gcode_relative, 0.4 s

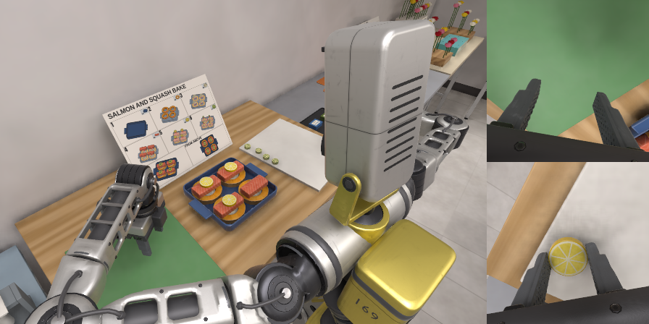R 350 -476 38, 0 0 -100, 58 82 0, 42. L 376 300 122, 0 0 -100, 64 -77 0, 62. Base. Camera -89 412 755, 57 -50 -65, -64 -77 3

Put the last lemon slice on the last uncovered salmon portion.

T1 G91 G1 X9.2 Y59.1 Z45.6 A0.0 B0.0 C0.0 S38.0
